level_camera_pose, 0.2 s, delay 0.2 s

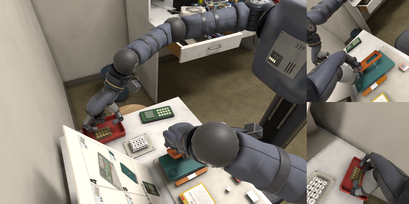R -147 490 390, 8 99 -16, -89 0 -45, 29, tips 16 17 107, 16 77 107, 6 43 74, -10 40 65, -22 39 58. L 85 462 285, 0 100 0, 29 0 -96, 0, tips 17 -40 123, 24 -55 125, 6 -54 123, -10 -43 56, -22 -42 51. Base. Camera 1328, 1 69 72, 100 -1 0
R463623348508599484411500455029t500500500i500500500m500500500r500500500l500500500 L521615321500600500529500404000t500500500i500500500m500500500r500500500l500500500 B500500500

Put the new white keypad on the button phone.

R481621341508599485411500455029r500500501l500500502 Lt500492497i499504498m500506498l500500499
